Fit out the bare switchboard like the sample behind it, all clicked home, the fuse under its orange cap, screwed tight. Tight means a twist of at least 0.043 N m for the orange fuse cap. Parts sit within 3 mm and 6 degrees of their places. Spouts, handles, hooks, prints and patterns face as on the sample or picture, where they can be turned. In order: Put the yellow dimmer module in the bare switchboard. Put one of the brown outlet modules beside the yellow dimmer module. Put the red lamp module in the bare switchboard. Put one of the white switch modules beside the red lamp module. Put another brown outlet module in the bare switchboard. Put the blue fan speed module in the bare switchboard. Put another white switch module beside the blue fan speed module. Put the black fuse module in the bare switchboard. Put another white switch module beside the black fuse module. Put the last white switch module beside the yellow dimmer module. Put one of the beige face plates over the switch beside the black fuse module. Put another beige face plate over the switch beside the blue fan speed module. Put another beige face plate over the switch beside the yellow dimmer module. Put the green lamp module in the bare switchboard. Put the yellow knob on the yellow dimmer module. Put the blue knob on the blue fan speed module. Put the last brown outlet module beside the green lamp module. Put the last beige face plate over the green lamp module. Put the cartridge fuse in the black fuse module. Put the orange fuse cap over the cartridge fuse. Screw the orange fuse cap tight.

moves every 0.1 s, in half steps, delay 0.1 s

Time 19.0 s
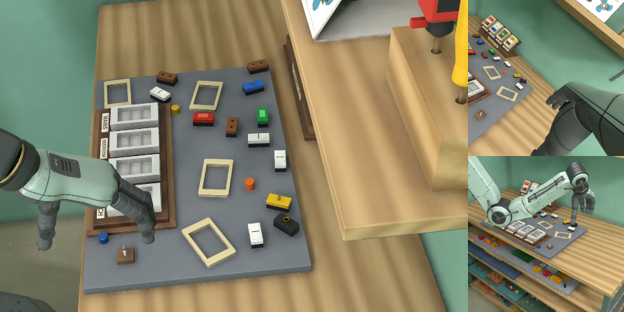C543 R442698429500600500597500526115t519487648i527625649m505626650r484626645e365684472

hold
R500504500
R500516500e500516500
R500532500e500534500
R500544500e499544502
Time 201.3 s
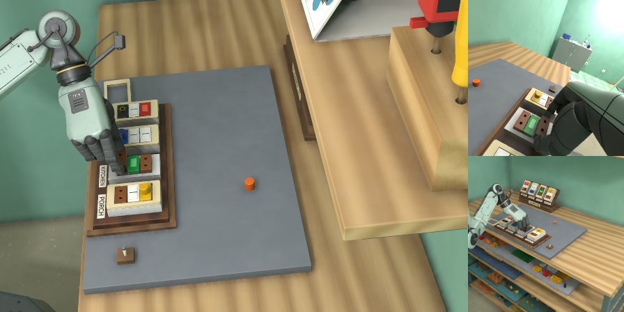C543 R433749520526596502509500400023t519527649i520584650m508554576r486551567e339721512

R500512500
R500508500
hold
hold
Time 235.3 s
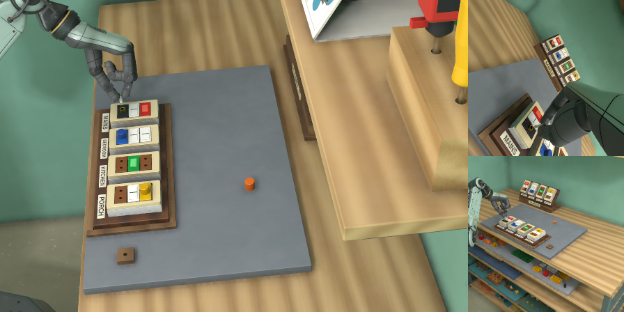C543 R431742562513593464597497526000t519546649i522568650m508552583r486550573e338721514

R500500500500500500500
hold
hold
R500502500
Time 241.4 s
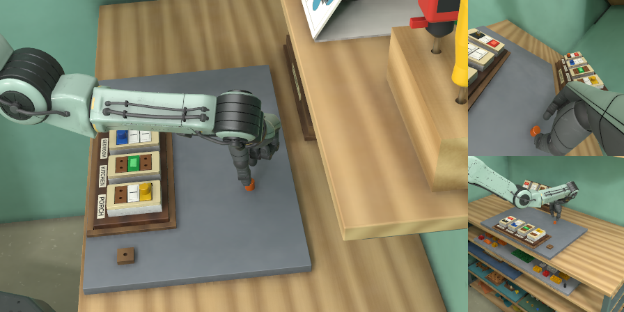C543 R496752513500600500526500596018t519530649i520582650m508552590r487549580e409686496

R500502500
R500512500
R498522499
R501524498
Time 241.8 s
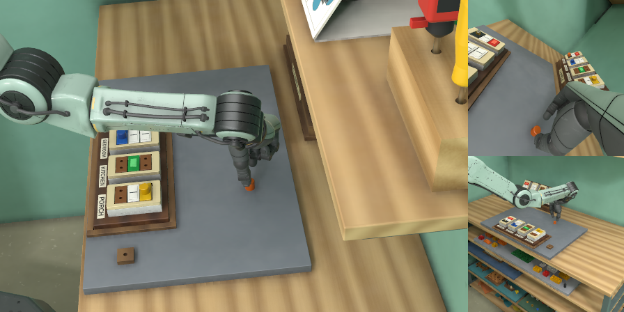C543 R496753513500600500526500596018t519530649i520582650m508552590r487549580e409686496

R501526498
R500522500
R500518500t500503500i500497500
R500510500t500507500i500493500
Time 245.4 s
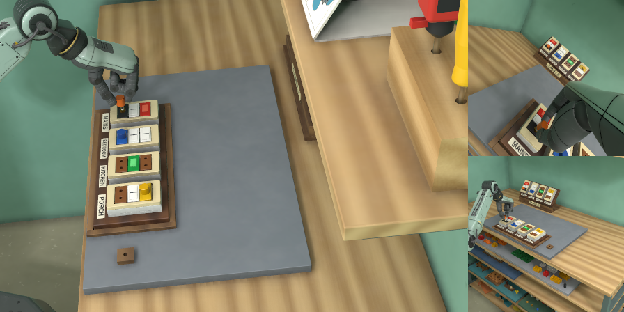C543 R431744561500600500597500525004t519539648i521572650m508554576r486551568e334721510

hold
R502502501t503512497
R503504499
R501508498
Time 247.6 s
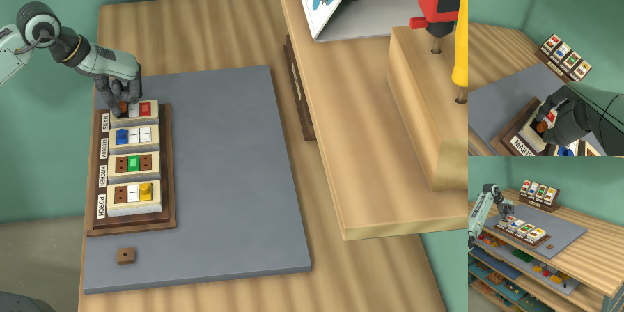C543 R431748561500600500597500526000t505544649i535567650m508554582r486550573e333721509

Rt508504499r500500501
Rt508504499i496495497
Rt509504498i496495497m500500501r500500501
Rt509505498i495495497
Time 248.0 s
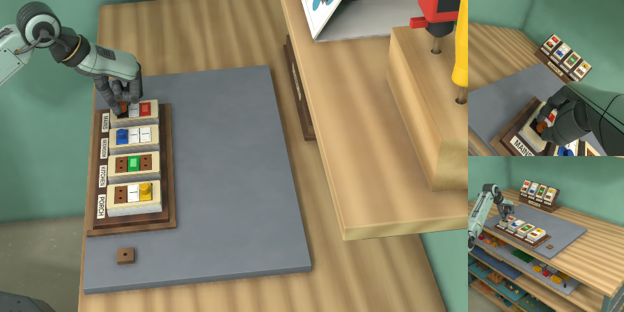C543 R431748561500600500597500526000t509544649i532567650m508554582r486550574e333721509

Rt510506498i494494497
Rt510506498i494494497
Rt510508497i495493497
Rt509509497
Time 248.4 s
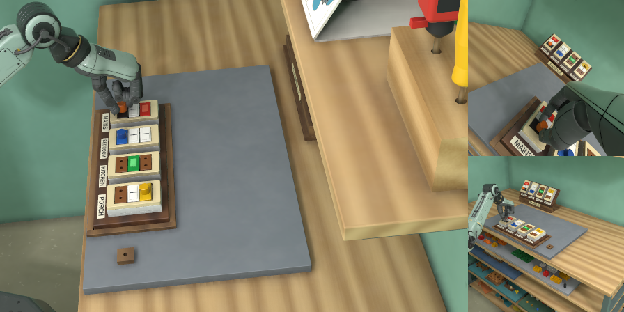C543 R431748561500600500597500526003t515540649i526571650m508554583r486550575e333721509

Rt505500500i498500500
Rt503498500i499502500
Rt502496500i499504500
Rt500497500i501503500
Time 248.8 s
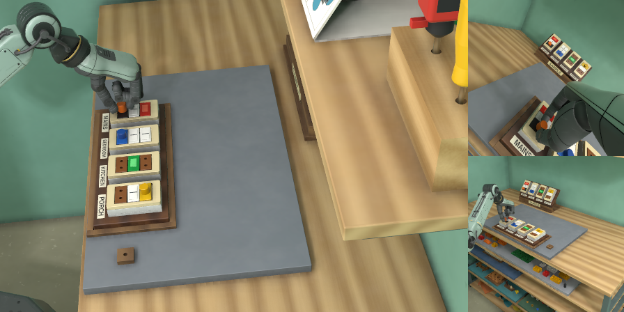C543 R431748561500600500597500525007t520538649i522573650m508554583r486550575e333721509

Rt493499500i506501500
Rt487503500i512497500
Rt485507500i513494500
Rt490508499i509493499
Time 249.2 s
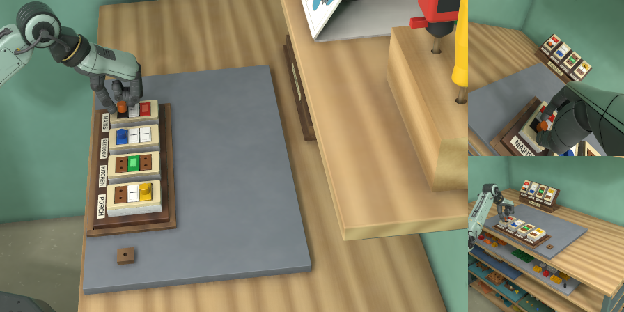C543 R431748561500600500597500526010t514536649i527575650m508554583r486550575e333721509

Rt499509499i502492499
Rt505509499i496491498
Rt508509499i494490498
Rt508505500i496494499
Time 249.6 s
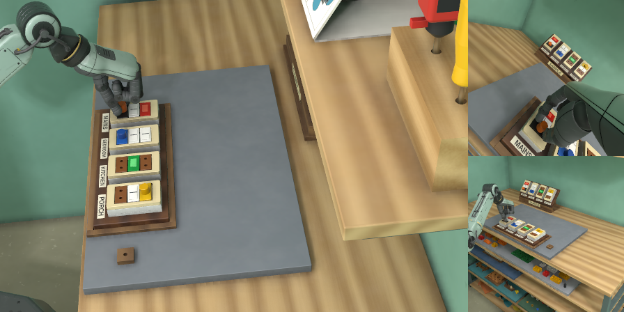C543 R431748561500600500597500526000t507545648i535566649m508554583r486550575e333721509

Ri496495498
Rt509504499i496495497
Rt509504499i495495497
Rt510505498i494495497
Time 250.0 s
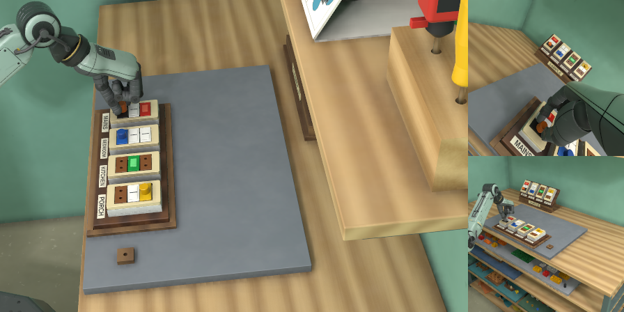C543 R431748561500600500597500526000t509544649i531567650m508554583r486550575e333721509

Rt511506498i494494497
Rt511507497i495493497
Rt509508497i496492497
Rt507509497
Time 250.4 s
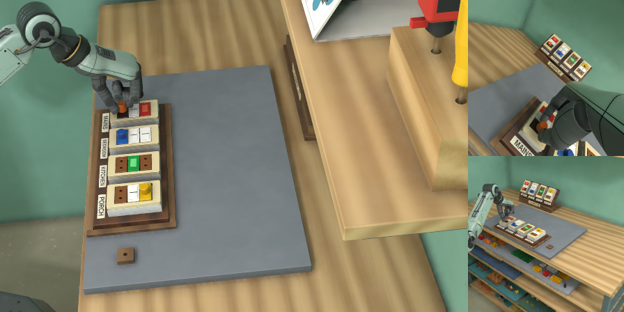C543 R431748561500600500597500526004t517539649i524571650m508554583r486550575e333721509

Rt503499500i499501500
Rt502496500i500504500
Rt500496500i499505500
Rt496498500i504503500
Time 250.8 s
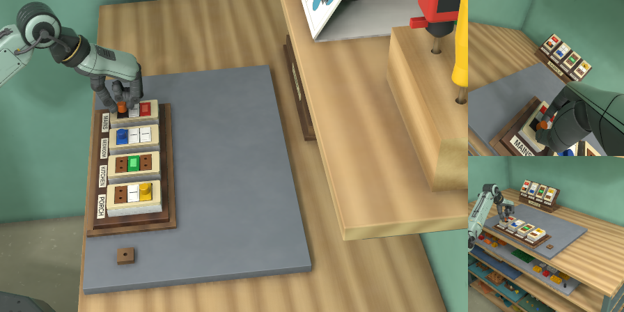C543 R431748561500600500597500526007t521537649i521573650m508554583r486550575e333721509

Rt489502500i510499500
Rt485506500i514494500
Rt487508500i512493500
Rt495508499i505492499
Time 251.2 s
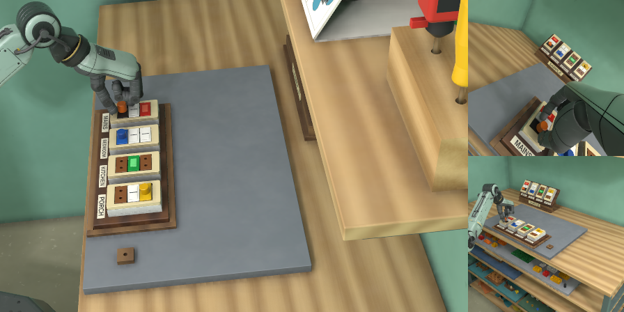C543 R431748561500600500597500526008t511537649i531574650m508554583r486550575e333721509

Rt503509499i498491498
Rt508509499i494490498
Rt509506500i495494499
Rt508505500
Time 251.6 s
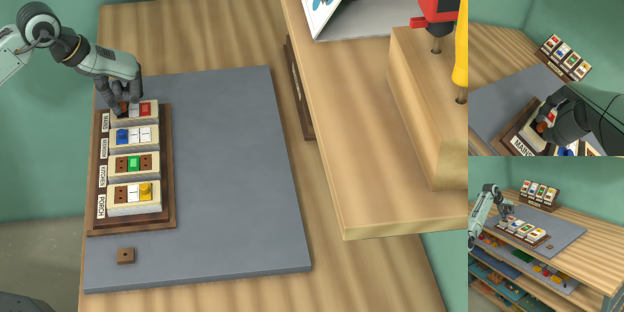C543 R431748561500600500597500526000t507545648i534565649m508554583r486550575e333721509

Rt508505499i496495498
Rt508505498i495495497
Rt509505498i494495497
Rt510506498i494495497
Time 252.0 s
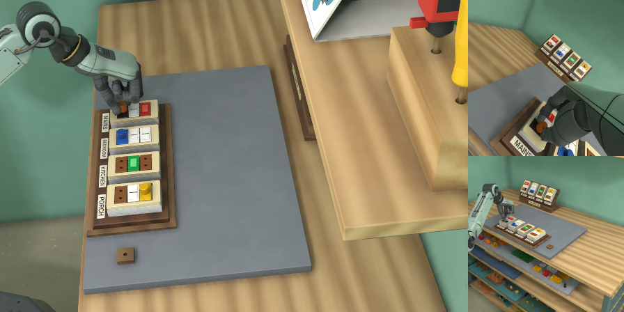C543 R431748561500600500597500526000t510543649i531568650m508554583r486550575e333721509

Rt510507498i494494497
Rt510508497
hold
Rt504500499i498500500
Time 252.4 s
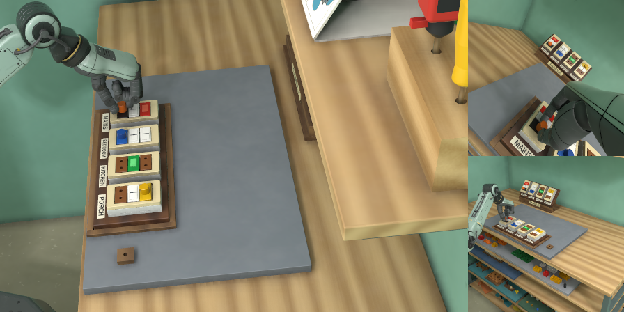C543 R431748561500600500597500526005t517539649i523571650m508554583r486550575e333721509

Rt503497500i499503500
Rt502496500i499504500
Rt499497500i502503500
Rt491500500i507501500
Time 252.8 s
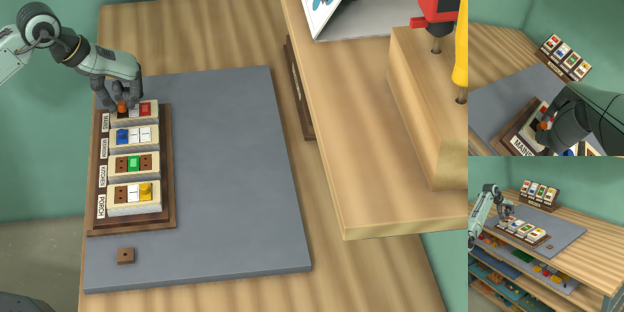C543 R431748561500600500597500526009t521536649i521574650m508554583r486550575e333721509

Rt486504500i513496500
Rt485508500i513493500
Rt492508500i508492500
Rt500509500i500492499
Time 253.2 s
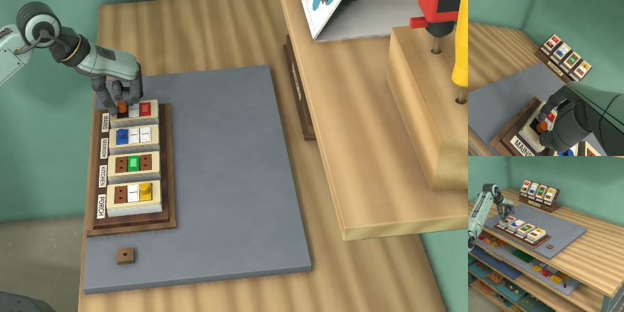C543 R431748561500600500597500526006t508538649i534572650m508554583r486550575e333721509

Rt506510499i495491498
Rt508509498i494491497
Rt508505499i496494498
Rt508504499i496495498
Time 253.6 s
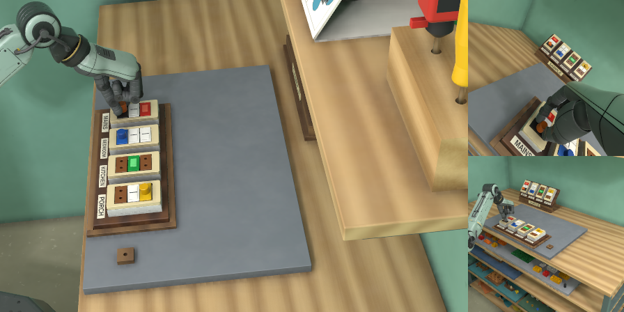C543 R431748561500600500597500526000t507545649i533566650m508554583r486550575e333721509

Rt509504499
Rt510505498i495495497
Rt510505498i494495497
Rt511506498i494494497
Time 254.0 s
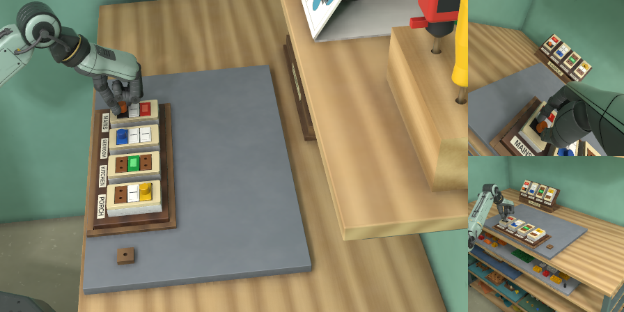C543 R431748561500600500597500526000t510542649i530568650m508554583r486550575e333721509

Rt510508498i495493497
Rt509509497i497492497
hold
Rt503498500i499502500
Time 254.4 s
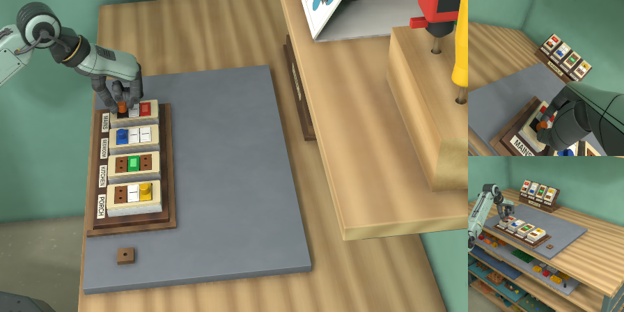C543 R431748561500600500597500525005t519539649i523571650m508554583r486550575e333721509

Rt501496500i499505500
Rt500496500
Rt494498500i505502500
Rt488502500i511498500
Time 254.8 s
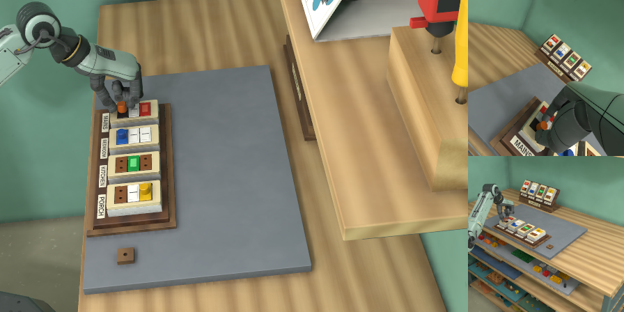C543 R431748561500600500597500526010t521536649i521575650m508554583r486550575e333721509

Rt485507500i514494500
Rt489509500i510492500
Rt496509499i503492499
Rt504509499i497491498
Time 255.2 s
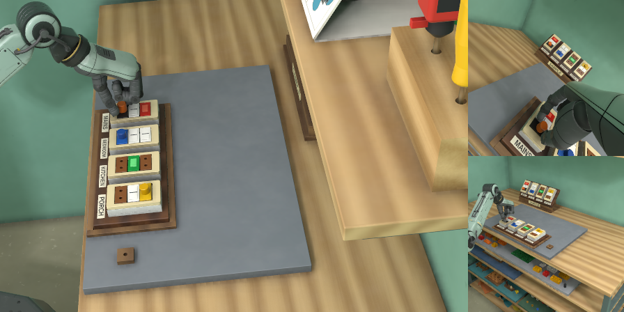C543 R431748561500600500597500526003t506540649i535571650m508554583r486550575e333721509

Rt508509499i495491498
Rt509505500i496494499
Ri496495498
Rt508504499
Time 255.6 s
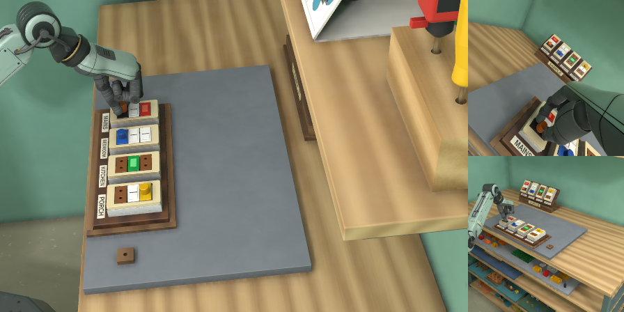C543 R431748561500600500597500526000t508545649i533566650m508554583r486550575e333721509

Rt509504498i495495497
Rt509505498i494495497
Rt510506498i493494497
Rt510507497i494493497
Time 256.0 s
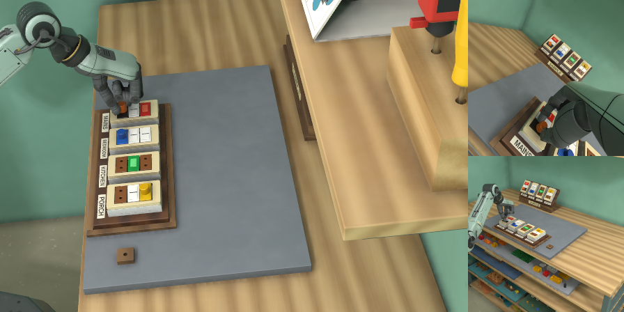C543 R431748561500600500597500526001t512541649i529569650m508554583r486550575e333721509

Rt510508497
hold
Rt504500500i499501500
Rt503497500i499504500
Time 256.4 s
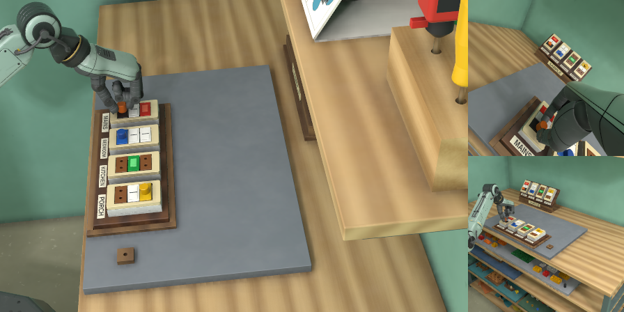C543 R431748561500600500597500525005t519539649i522571650m508554583r486550575e333721509

Rt502496500i499505500
Rt497497500i502503500
Rt490500500i509500500
Rt485505500i513495500
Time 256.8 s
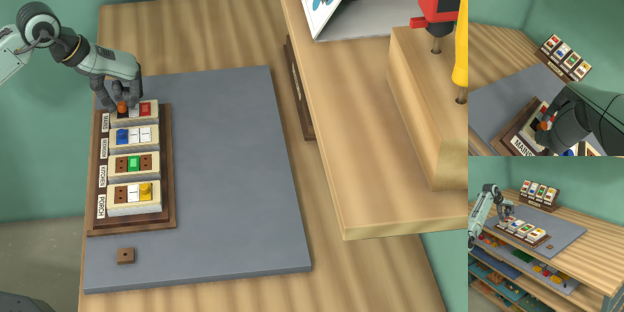C543 R431748561500600500597500526011t521535649i521575650m508554583r486550575e333721509

Rt487508500i513493500
Rt493509499i506492499
Rt501509499i499492498
Rt507510499i495490498
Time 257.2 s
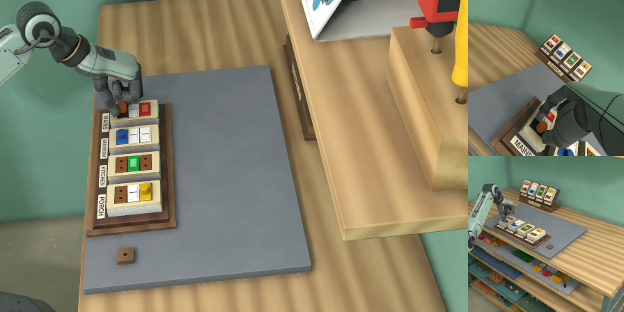C543 R431748561500600500597500526001t505541649i536569650m508554583r486550575e333721509

Rt509506500i495493499
hold
Rt508504499i496495498
Rt509504498i496495497
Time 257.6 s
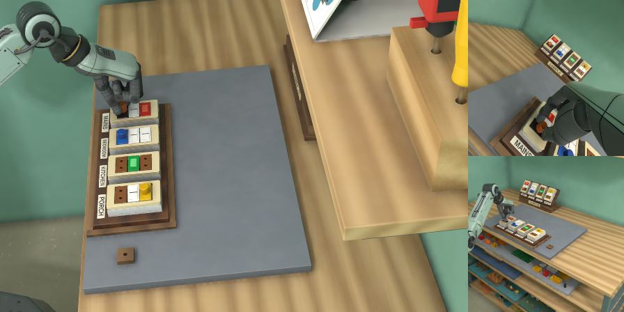C543 R431748561500600500597500526000t508545649i533566650m508554583r486550575e333721509

Rt510505498i495495497
Rt510505498i494495497
Rt511507498i494494497
Rt511508498i495493497
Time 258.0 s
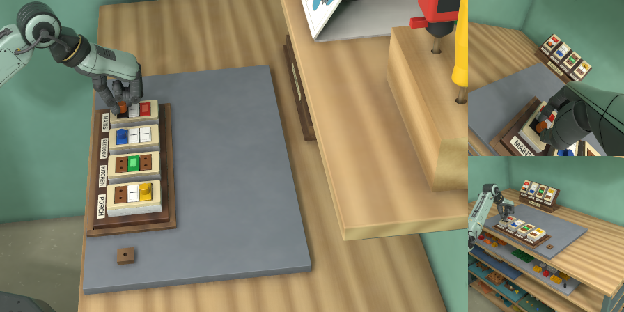C543 R431748561500600500597500526002t512541649i528570650m508554583r486550575e333721509

hold
Rt504500500i498500500
Rt502498499i498502500
Rt502496499i499504500
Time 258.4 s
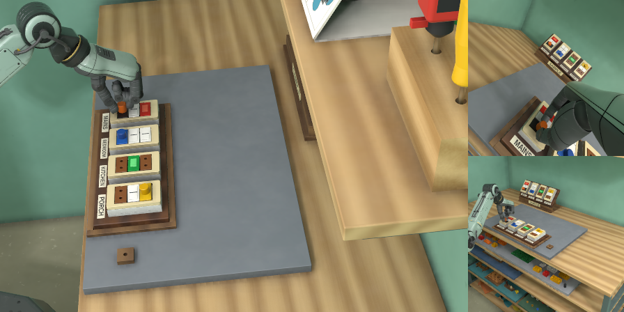C543 R431748561500600500597500525005t520539649i522572650m508554583r486550575e333721509

Rt500497499i501503499
Rt493499500i506502500
Rt487503500i512498500
Rt485507500i514494500
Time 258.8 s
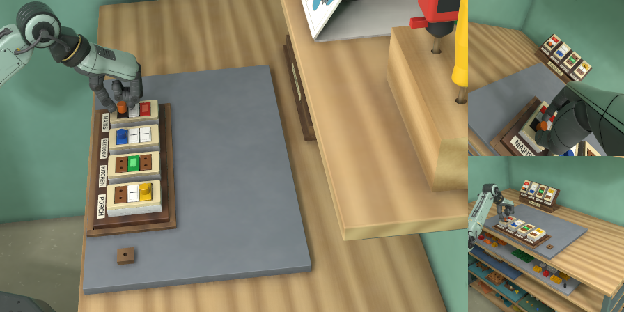C543 R431748561500600500597500526011t520535648i523575650m508554583r486550575e333721509

Rt490508500i509492500
Rt498509500i502492499
Rt505509499i496491498
Rt508509499i494490498
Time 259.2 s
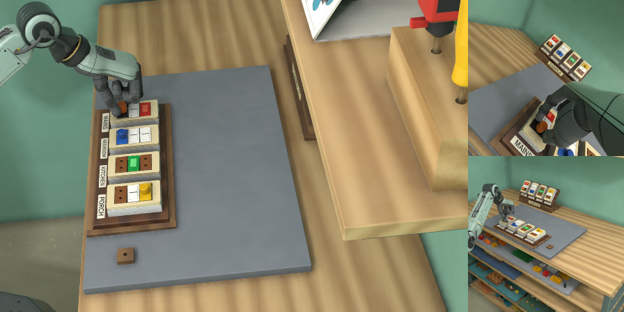C543 R431748561500600500597500526000t505543649i536568650m508554583r486550575e333721509

Rt508505500i495494499
Rt508504500
Rt509504499i496495497
Rt509505498i495495497
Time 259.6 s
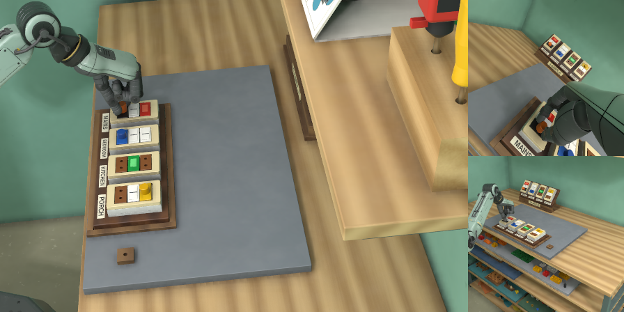C543 R431748561500600500597500526000t509544649i532567651m508554583r486550575e333721509

Rt510505498i495495497
Rt510506498i495494497
Rt510507497i495493497
Rt509508497i496492497
